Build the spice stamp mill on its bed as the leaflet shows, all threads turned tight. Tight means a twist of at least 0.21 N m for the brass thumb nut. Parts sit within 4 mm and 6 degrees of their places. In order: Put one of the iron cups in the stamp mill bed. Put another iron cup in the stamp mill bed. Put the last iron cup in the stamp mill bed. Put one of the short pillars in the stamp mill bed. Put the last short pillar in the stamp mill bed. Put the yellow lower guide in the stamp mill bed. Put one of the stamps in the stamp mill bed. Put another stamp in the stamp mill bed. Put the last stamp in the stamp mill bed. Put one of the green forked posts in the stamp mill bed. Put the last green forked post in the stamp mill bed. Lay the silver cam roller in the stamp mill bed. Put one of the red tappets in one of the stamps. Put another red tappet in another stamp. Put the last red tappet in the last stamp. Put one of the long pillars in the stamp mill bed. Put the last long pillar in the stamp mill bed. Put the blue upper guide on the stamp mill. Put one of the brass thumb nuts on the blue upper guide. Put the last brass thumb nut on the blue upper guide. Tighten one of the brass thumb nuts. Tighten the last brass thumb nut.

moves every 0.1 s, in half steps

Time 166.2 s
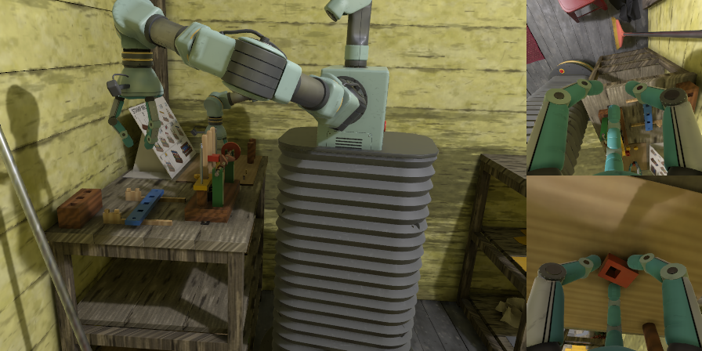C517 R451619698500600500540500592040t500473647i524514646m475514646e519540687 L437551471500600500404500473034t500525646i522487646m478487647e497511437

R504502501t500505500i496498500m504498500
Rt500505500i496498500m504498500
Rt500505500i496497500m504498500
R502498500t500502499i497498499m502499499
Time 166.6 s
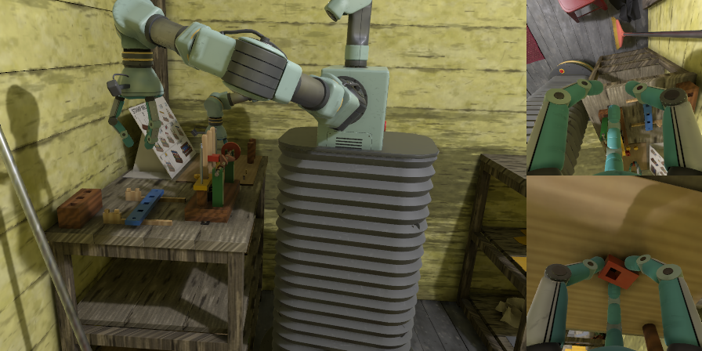C517 R452619698500600500540500592032t500477647i521512647m478513647e519540687 L438551471500600500404500473034t500525646i522487646m478487647e497511437

Rt500506497i491495496m508495496
Rt500510495i485492492m515492493
Rt500511495i483492491m516491492
Ri484493492m516493493
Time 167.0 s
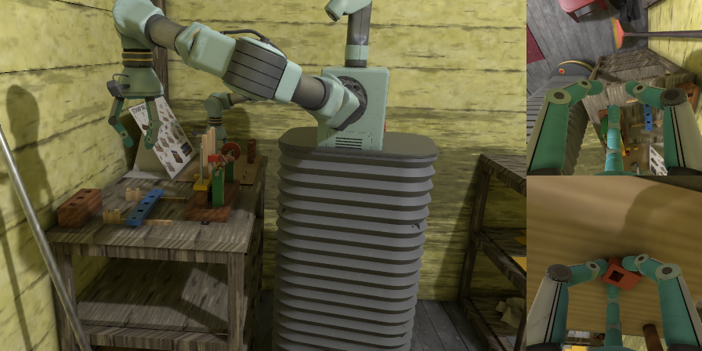C517 R451619698500600500540500591025t500482644i520509645m479509645e519540687 L437551471500600500404500473034t500525646i522487646m478487647e497511437

Rt500506498i483495493m516495493
Rm517496493
hold
R504492499i483496493m517496493
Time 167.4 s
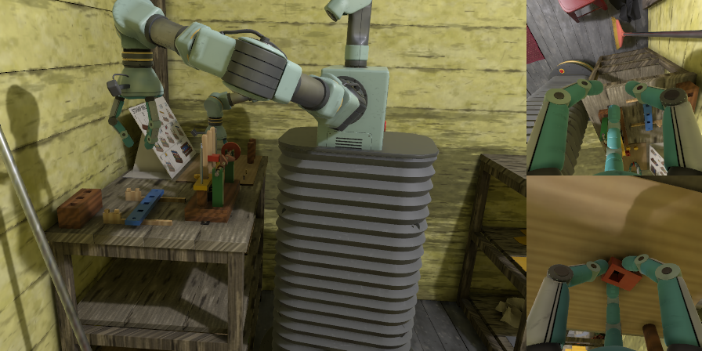C517 R451619698500600500540500592025t500483644i520509645m479510645e519540687 L437551471500600500404500473034t500525646i522487646m478487647e497511437

R503460495498506502500m517496493
R503422485500512500500t500505498
R503386459500522500500i482496492
R506372430500528498500m518497493
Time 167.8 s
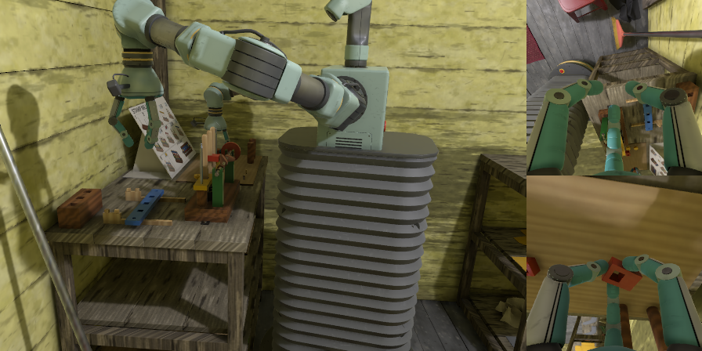C517 R452606694500600500548500588025t500483644i520509645m479510645e520534689 L438551471500600500404500473034t500525646i522487646m478487647e497511437

R508378399500534500500t500504498
R511392378500534500500i482497492
R510410362500534498500
R511418356500534498500i482497493
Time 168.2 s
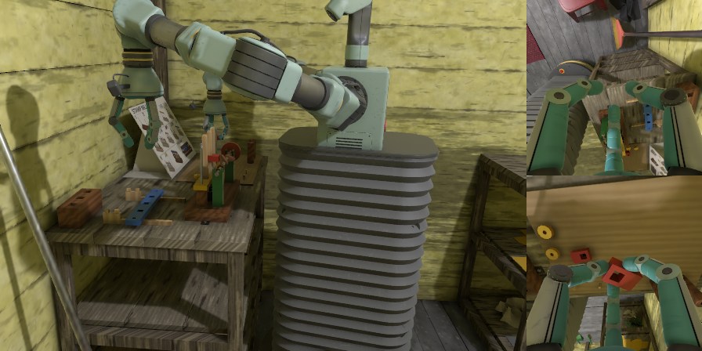C517 R453588673500600500565500576025t500483644i520510645m479511645e522522689 L438551471500600500404500473034t500525646i522487646m478487647e497511437

R510424352500536498500t500503499m518497493
R510426352500536498500
R510428352498536498500t500502499i481497492m519497492
R510428352498534498500
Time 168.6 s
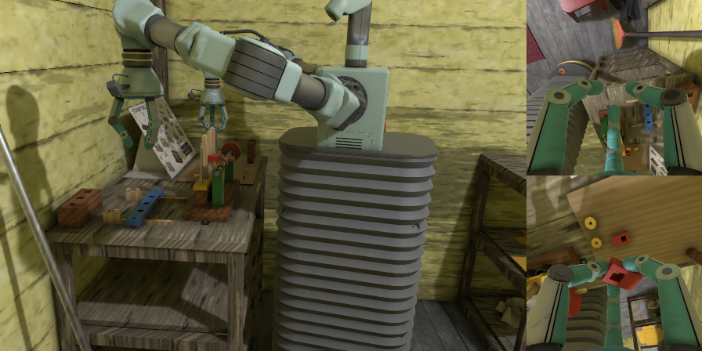C517 R454575647501600500579499561026t500483644i520510646m479511645e516515683 L437551471500600500404500473034t500525646i522487646m478487647e497511437

R510428352498534500500m518497492
R510426352500534500500i481498492
R512426352500536498500t500502499
R512428352500536498500e442468413
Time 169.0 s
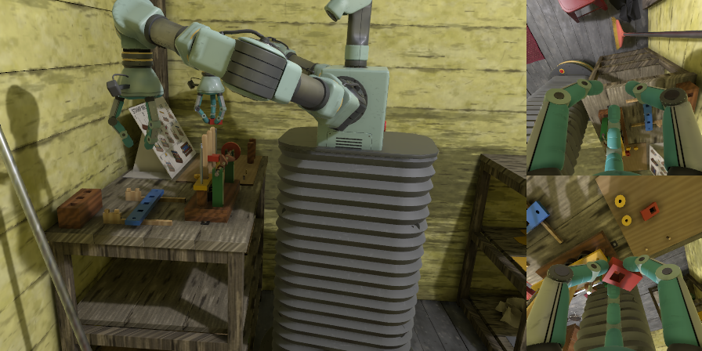C517 R456563621501600500590499543026t500483644i520510646m479511645e508507671 L437551470500600500404500473034t500525646i522487646m478487647e497511437

R510428352500534498500t500501500m518498493
R511428354500534500500
R511428354500534500500
R512434352500536500500i481498492
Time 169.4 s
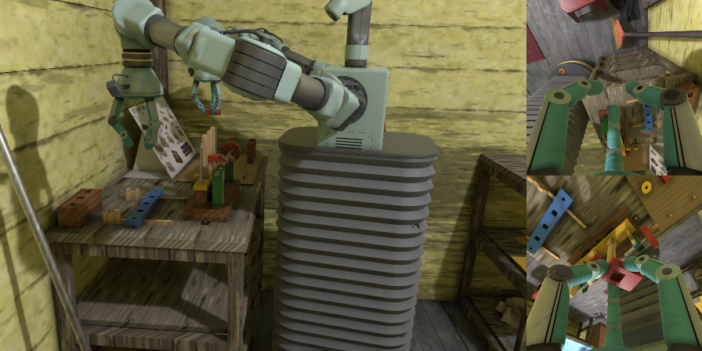C517 R457551595502600500597498523026t500483645i520510646m479511645e499500654 L437551470500600500404500473034t500525646i522487646m478487647e497511437

R510450350500534498500m519498492
R506472351500534500500
R503514369500532500500t500501500
R501552392498530500500
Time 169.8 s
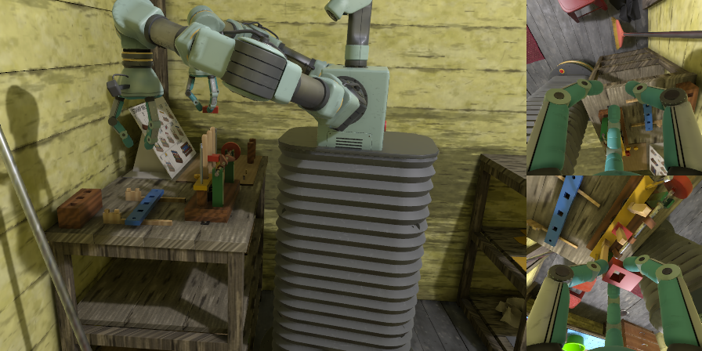C517 R458548570502600501600498503026t500483645i520511646m479511645e493497632 L437551470500600500404500473034t500525646i522487646m478487647e497511437

R500576431498522500500
R499576462498516500500
R502550487500510500500
hold
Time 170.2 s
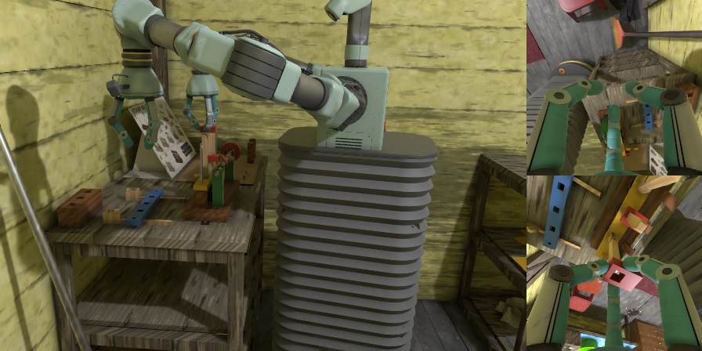C517 R458560562503600500600497493026t500483645i520511646m479511645e488506625 L437551471500600500404500473034t500525646i522487646m478487647e497511437

hold
R504498501
hold
R502498502
hold
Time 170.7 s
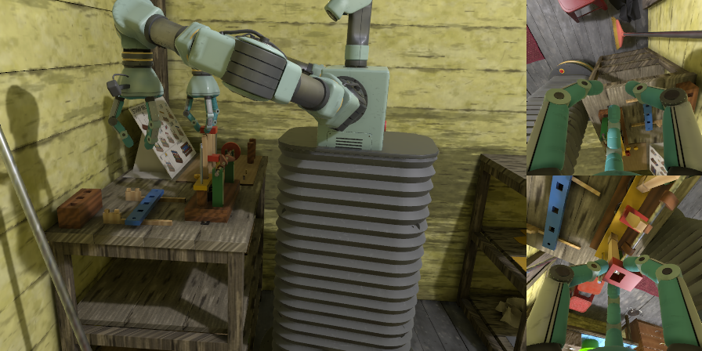C517 R458560562503600500600497493026t500483645i520511646m479511645e488506625 L437551470500600500404500473034t500525646i522487646m478487647e497511437

R503498504t500500499
hold
hold
hold
R499500504498500498500t500507497i485492493m515492494
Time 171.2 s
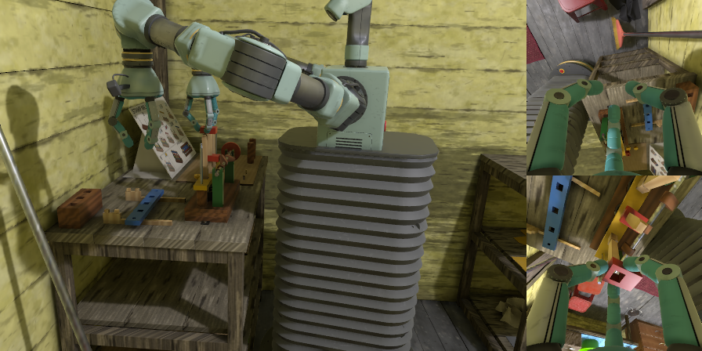C517 R458560562503600500600497493026t500482644i520510646m479511645e488506625 L437551470500600500404500473034t500525646i522487646m478487647e497511437

R495502505497498496500
R495512505497498494500m515493493
R498520502i484494493
R502532502i484495493m515495493
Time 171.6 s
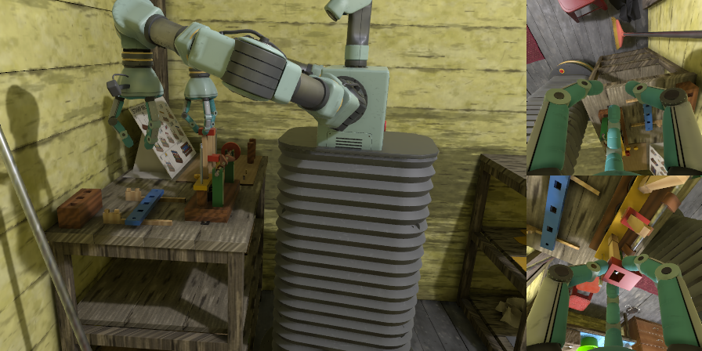C517 R457562563506600499600494494025t500483644i520509646m479509645e487508626 L437551471500600500404500473034t500525646i522487646m478487647e497511437

R502540502
R503556504e488548502
R503570504e486560502
R504584501
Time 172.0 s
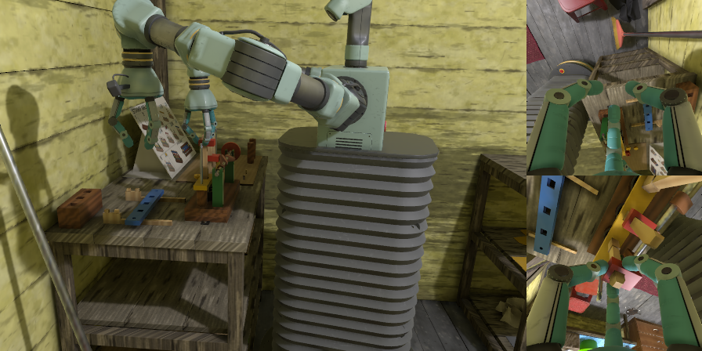C517 R457571563506600499600494494025t500483644i520509646m479510645e486515627 L438551470500600500404500473034t500525646i522487646m478487647e497511437

R504584501
R504566501
R504544501
R502518502
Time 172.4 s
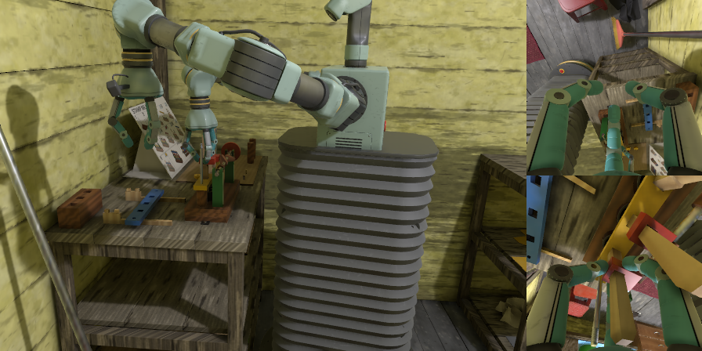C517 R457584563506600499600494494025t500483644i520509646m479510645e484524627 L437551470500600500404500473034t500525646i522487646m478487647e497511437

R502506502i484496493m516496493
hold
Ri483496493
hold
Rt500504498i487496495m512497495
Rt500501500i496499499m504499499
R502496502t500499500i501500500m499500500
Rt500498500i502501500m499501500
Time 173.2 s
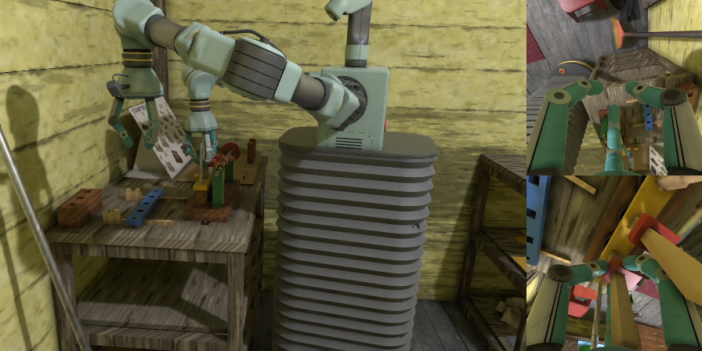C517 R457585563506600499600494494028t500482644i521510646m478510646e484525627 L437551470500600500404500473034t500525646i522487646m478487647e497511437

R504490501t500497500i503501500m498502500
R504460501500498502500t500496500i503502500m497502500
R504420501500494502500t500492501i504503500m496503500
R503376506500488502500t500492501i503503500m498503500
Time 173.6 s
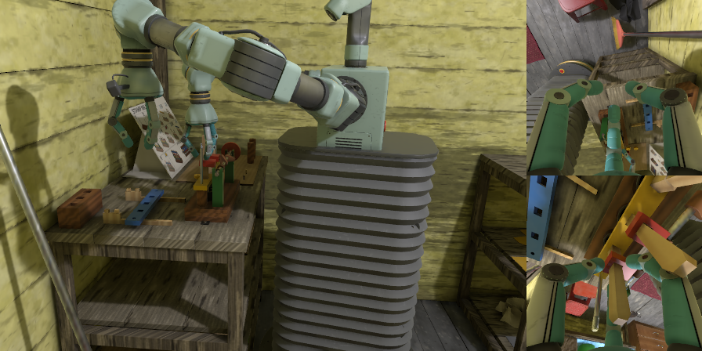C517 R457577563505600499600495496038t500476645i525512646m474513646e485521627 L437551471500600500404500473034t500525646i522487646m478487647e497511437

R502354514500484502500t500494502
R503354538500482502500t500496501i501502500
R504372570498482502500t500496501i501502501m499501501
R505414609498482500500
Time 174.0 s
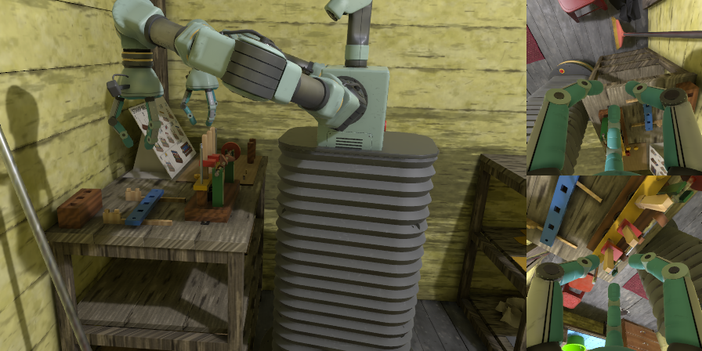C517 R457553570504600499600496506045t500469646i527515647m473515646e490503630 L438551470500600500404500473034t500525646i522487646m478487647e497511437

R506456639498482500500i501501500
R507500655500482500500
R508526659500482502500e542524624
R508542659500482502500
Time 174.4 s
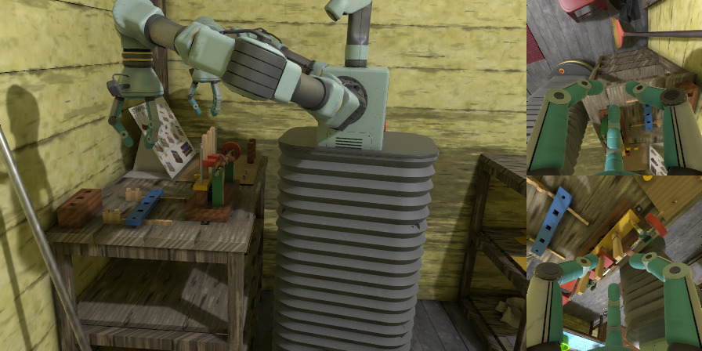C517 R457553597503600499598497517046t500469646i527515646m473515647e497501651 L437551471500600500404500473034t500525646i522487646m478487647e497511437

R508546657500482502500
R506544657500482502500
R506544657500480502500
R507550655500480502500
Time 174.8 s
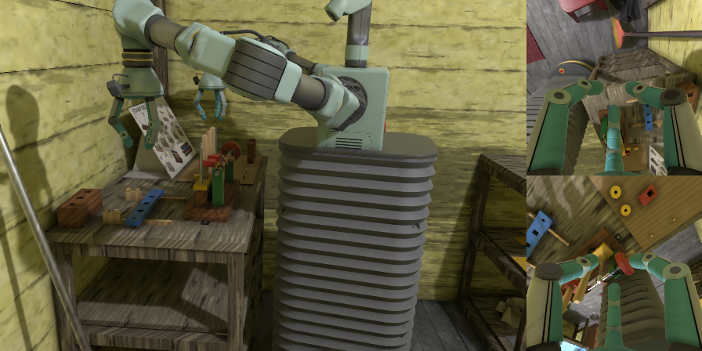C517 R458561624502600499596498529047t500469646i527515646m473515647e507506671 L437551470500600500404500473034t500525646i522487646m478487647e497511437

R507558651502480502500
R506576639502482502500
R504596625502482502500
R505620599500482502500
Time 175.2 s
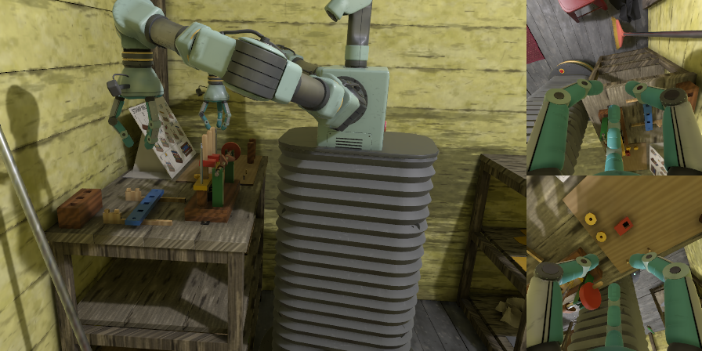C517 R458576648501600500592499539047t500469646i527515646m473515647e517514684 L438551471500600500404500473034t500525646i522487646m478487647e497511437

R505638574500482502500
R504648544500482502500
R502648524500482502500
R503628508500486502500
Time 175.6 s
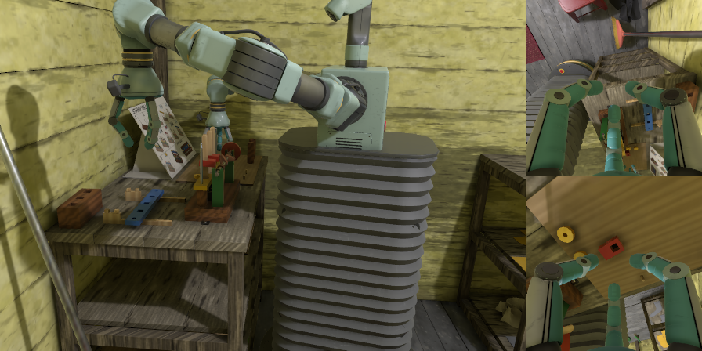C517 R458602656501600500587499549047t500469646i527515646m473515647e520528688 L437551471500600500404500473034t500525646i522487646m478487647e497511437

R502598502500490502500
R502554500
R502522500
hold
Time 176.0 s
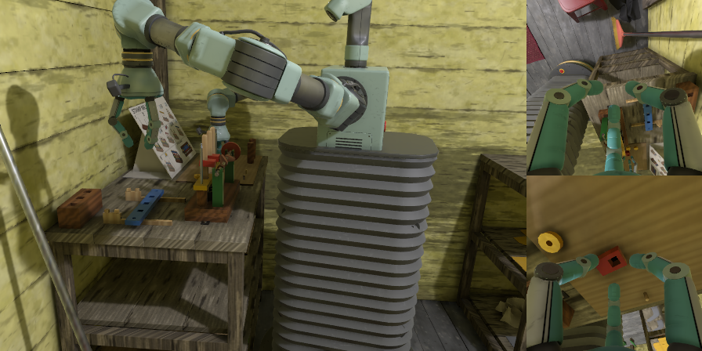C517 R458612656500600500585500552047t500469646i527515646m473515647e519535688 L437551471500600500404500473034t500525646i522487646m478487647e497511437

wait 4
R502498500
hold
hold
R502518498500500502500
R501536496
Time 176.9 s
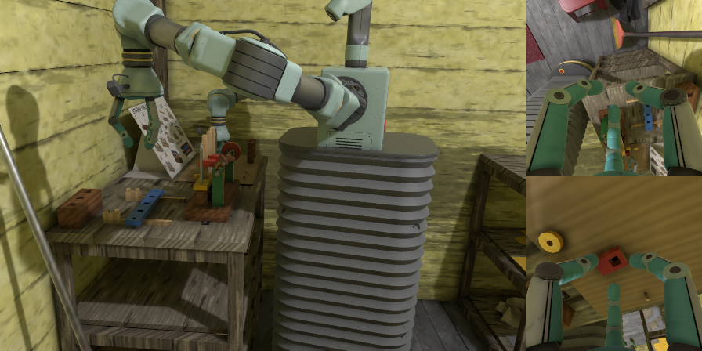C517 R458612656500600500585500552047t500469646i527515646m473515647e519536688 L437551471500600500404500473034t500525646i522487646m478487647e497511437

R501542496
R502530500t500504500i497498500m504498500
R502518502t500505500i496498500m505497500
R502508502t500505500i496498500m505497500
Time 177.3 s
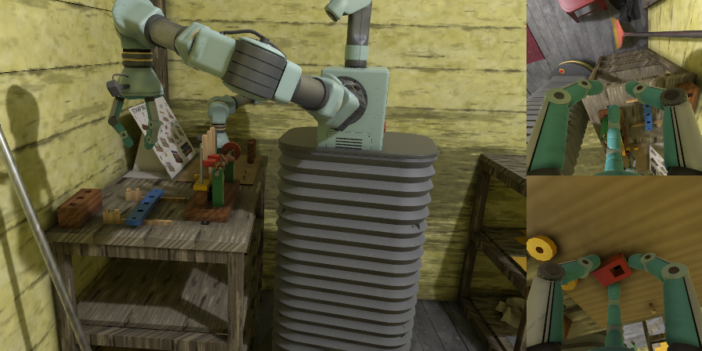C517 R458619655500600500585500552041t500472647i525514646m476514647e518540687 L437551471500600500404500473034t500525646i522487646m478487647e497511437

Rt500505500i496498500m505497499
Rt500505500i496498500m505497499
Rt500499500i496498500m501500500
Rt500504498i495497498m506496498
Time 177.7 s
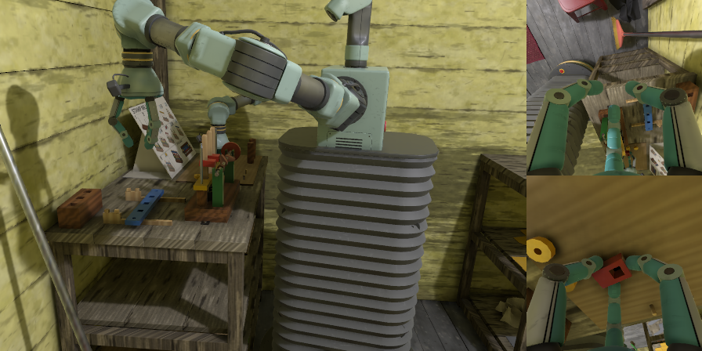C517 R458619655500600500585500552035t500474647i522512647m478513647e518540687 L437551471500600500404500473034t500525646i522487646m478487647e497511437

Rt500510496i489494495m513492494
Rt500514494i486492492m517490491
hold
Ri490494495m514488492
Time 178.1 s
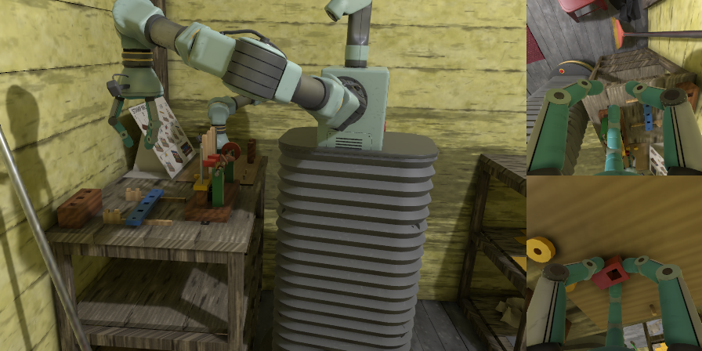C517 R458619655500600500585500552028t500477646i518510644m481513646e518540687 L437551471500600500404500473034t500525646i522487646m478487647e497511437

hold
Ri490495496
hold
R502494500498498500500
R504464497500488500500m513487492
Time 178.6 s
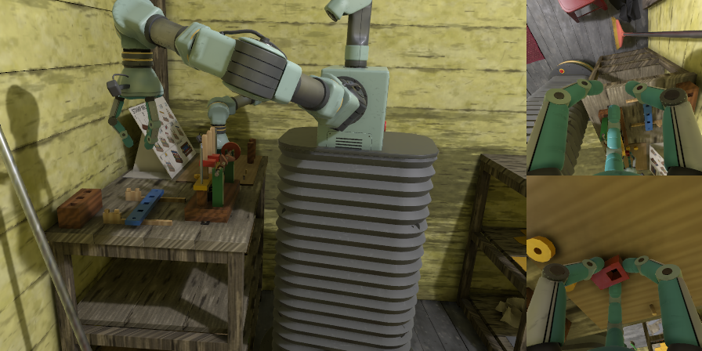C517 R458619655500600500585500553028t500477646i518510645m481513646e518540687 L437551471500600500404500473034t500525646i522487646m478487647e497511437

R503426493500476500500
R502388477500460500500
R505368459500446500500m513486492
R505360438500438498500
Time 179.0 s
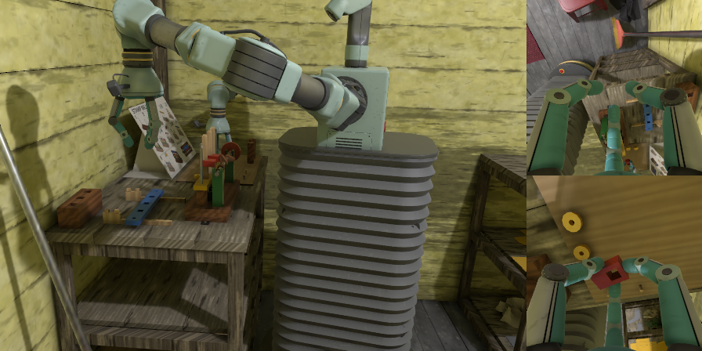C517 R458600651499600500570501572028t500476646i517510645m481512646e518530687 L438551471500600500404500473034t500525646i522487646m478487647e497511437

R507364424500436498500
R507372411500436498500
R507378403500436498500
R508382397500436498500t500513495i492495497m513486492
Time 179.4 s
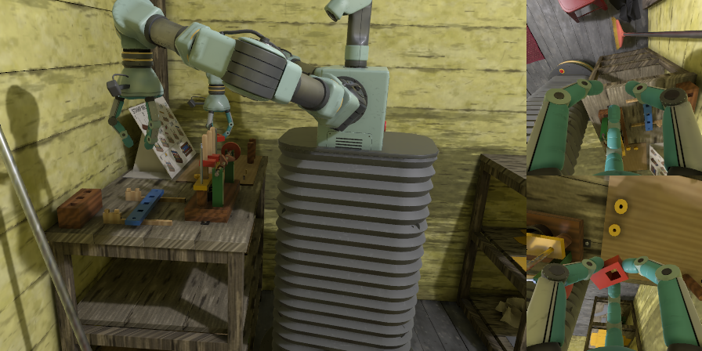C517 R459578635501600500537500593028t500476646i517510644m480511646e514515681 L437551470500600500404500473034t500525646i522487646m478487647e497511437

R508382395500436498500
R509384393500434498500
R507386393498436498500
R507398389498438498500
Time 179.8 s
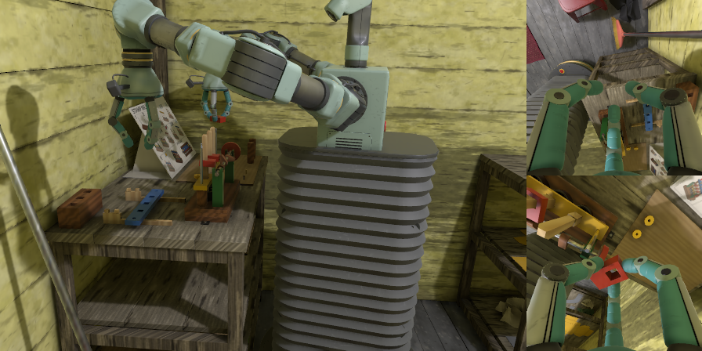C517 R460558616501600500498500600028t500476646i517510645m480511646e509501669 L437551470500600500404500473034t500525646i522487646m478487647e497511437

R504418387498440498500
R503464390498444498500
R501508400498450498500i493496497m513485492
R500544431498460498500
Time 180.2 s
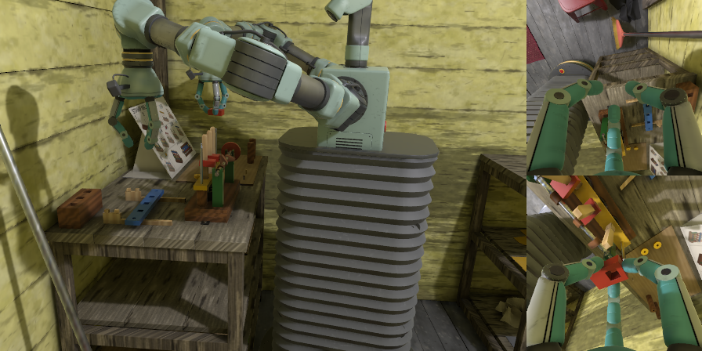C517 R461553597503600500466501594029t500476646i517510645m480511646e502495655 L438551470500600500404500473034t500525646i522487646m478487647e497511437

R499556460498470500500
R501542486
hold
R504502501500498500500
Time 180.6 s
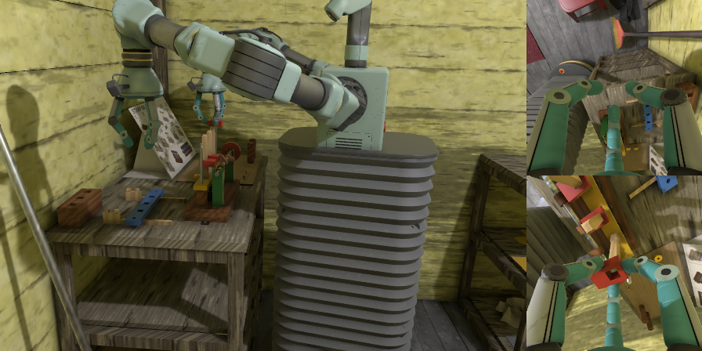C517 R460560594503600500456501590029t500476646i517510645m480511646e499499652 L437551471500600500404500473034t500525646i522487646m478487647e497511437

Ri495496497
R502498502500500500500
hold
R501500504500496500500
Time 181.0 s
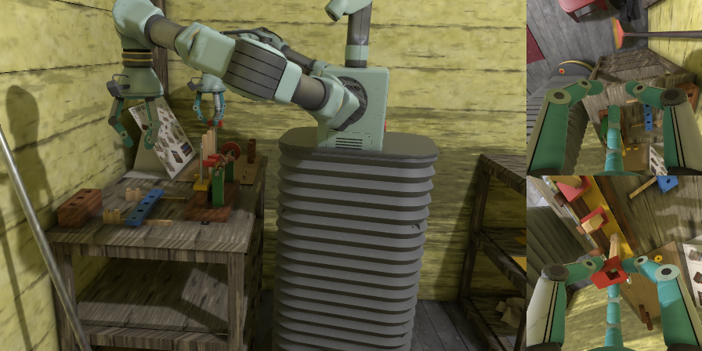C517 R460560594503600500456501590029t500476646i517510645m480511646e499499652 L437551470500600500404500473034t500525646i522487646m478487647e497511437

R501502504500492498500
R500510502500492498500
R502520502t499513494i496496498
R502532500500498500500
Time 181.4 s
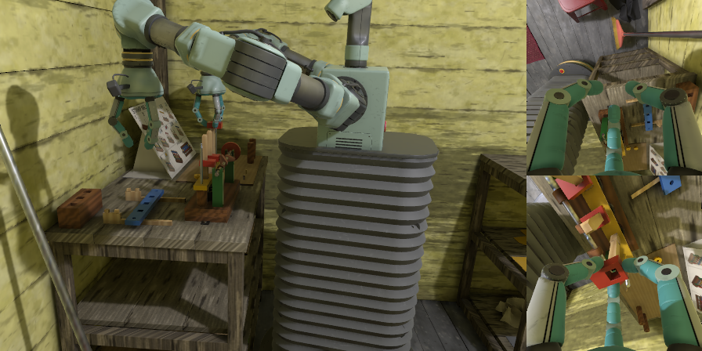C517 R460562594504600500453502588029t500476646i518510645m480511646e498500652 L437551470500600500404500473034t500525646i522487646m478487647e497511437

R502542502
R502556502
R502572502
R502582502
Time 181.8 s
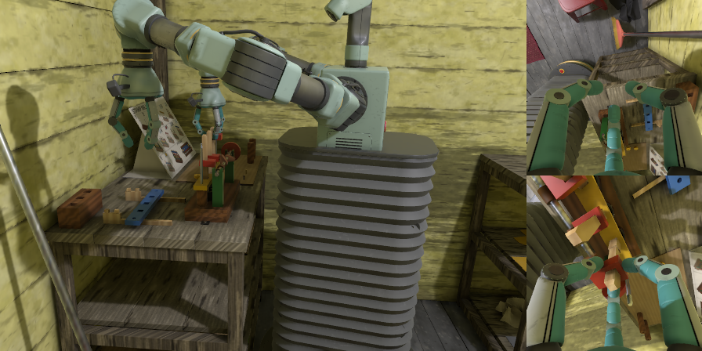C517 R460573594504600500452502588029t500475646i518509645m480511646e496506653 L437551470500600500404500473034t500525646i522487646m478487647e497511437

R502584502
R504566501
R504544501t499514494m513485491
R504520501t499514494i497497498
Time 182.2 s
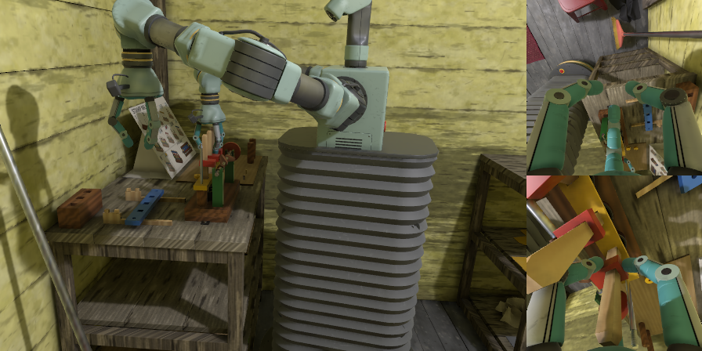C517 R460584594504600500452502588029t500475646i518509645m480510646e494514653 L437551471500600500404500473034t500525646i522487646m478487647e497511437

R502506502
hold
hold
hold
Rt499511496i497498499m510490494
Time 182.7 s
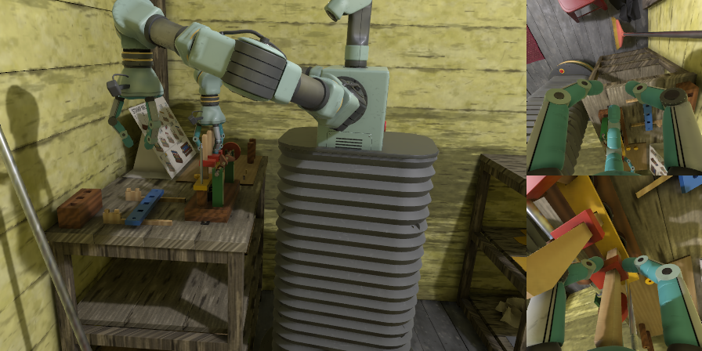C517 R460585594504600500452502588029t500475646i518510645m480511646e494514653 L437551470500600500404500473034t500525646i522487646m478487647e497511437

R502496502t500504499i499499500m503496499
Rt500499500i501500500m499500500
R502490502t500498500i502501500m498500500
R502458502t500497500i503502500m497501500
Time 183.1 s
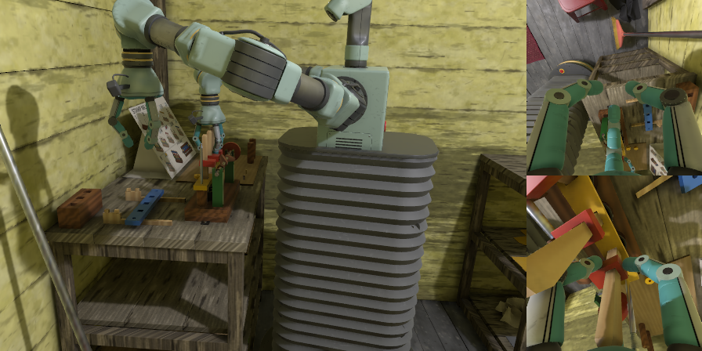C517 R460584594504600500452502588033t500473646i519510645m478512646e494514653 L437551470500600500404500473034t500525646i522487646m478487647e497511437

R505420505500504502500i503502500
R507380517500506502500t500498500
R515364536500508502500t500499500i503502501m498502500
R523382573500508500500i503502501m498502500
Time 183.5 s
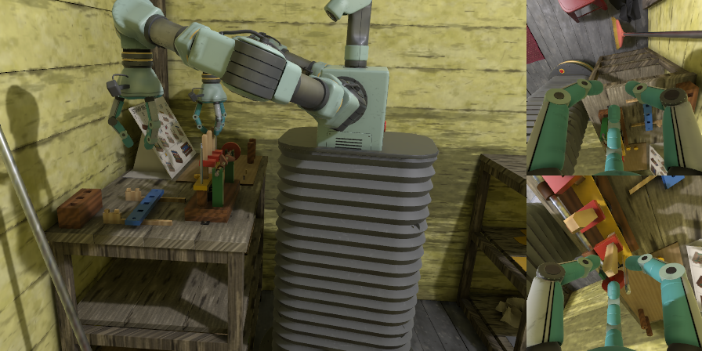C517 R461565597503600500455501590039t500471646i523512645m476513646e498503655 L437551470500600500404500473034t500525646i522487646m478487647e497511437

R533416606500510500500e564462576
R538468635500510500500i501502501e572494599
R541504649500510500500i501501501
R544534655500510500500
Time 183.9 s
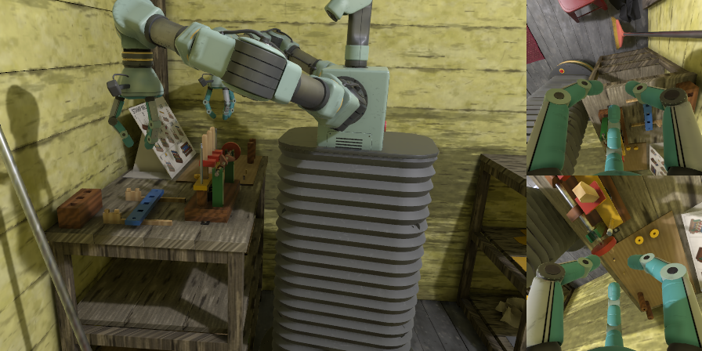C517 R467559620502600500461501592042t500471646i525514647m475514647e511499671 L437551471500600500404500473034t500525646i522487646m478487647e497511437

R543542653500510502500
R545548650500510502500
R545548650502510502500
R545548652502510500500
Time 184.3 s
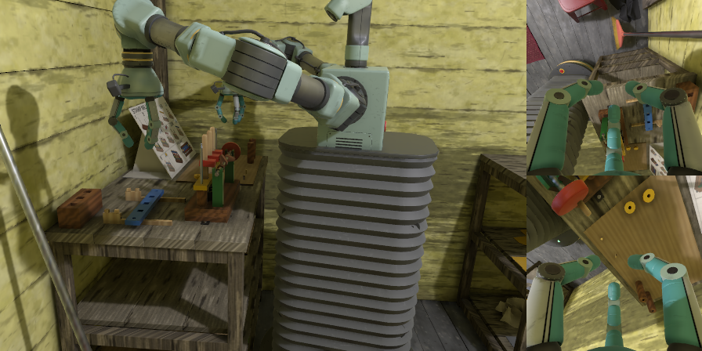C517 R474568647501600500467501594042t500471646i525514647m475514647e527506688 L438551470500600500404500473034t500525646i522487646m478487647e497511437

R543548653502510500500
R543548653500510500500
R543548651500510502500
R543546651500510502500
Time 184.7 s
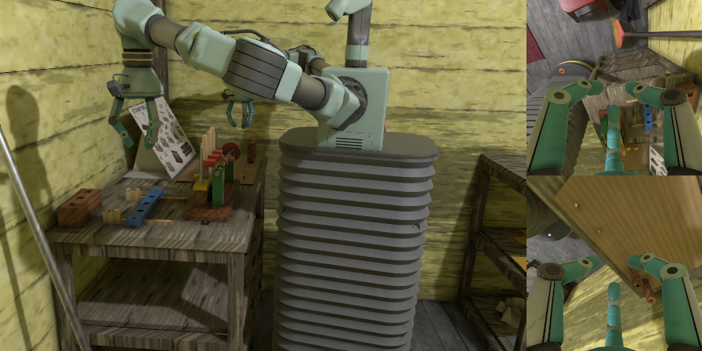C517 R481577673501600499472501596042t500471646i525514647m475514647e544513699 L437551471500600500404500473034t500525646i522487646m478487647e497511437

R543548651502510502500
R542556645502510502500
R538564631502508502500
R527568597502506502500
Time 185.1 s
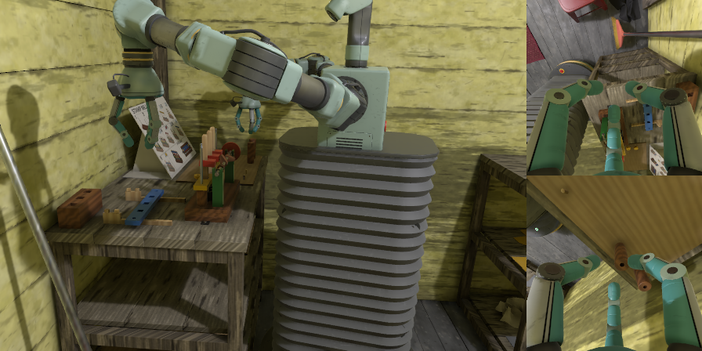C517 R488587698500600500478500597042t500471646i525514647m475514647e557521704 L438551471500600500404500473034t500525646i522487646m478487647e497511437

R516564558500504500500
R508544523
R505522505500502500500
hold
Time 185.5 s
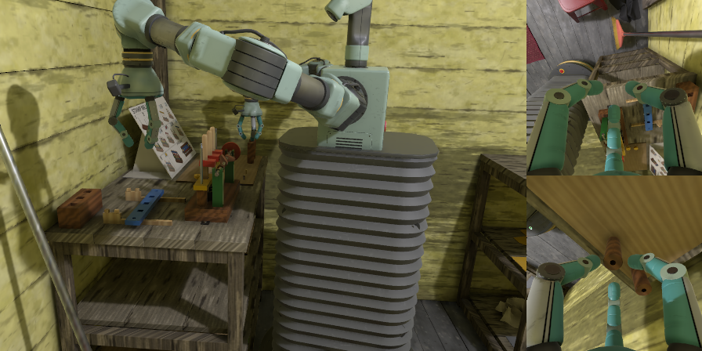C517 R489595703500600499479501598042t500471646i525514647m475514647e559525705 L437551471500600500404500473034t500525646i522487646m478487647e497511437

hold
hold
hold
hold
R500516498
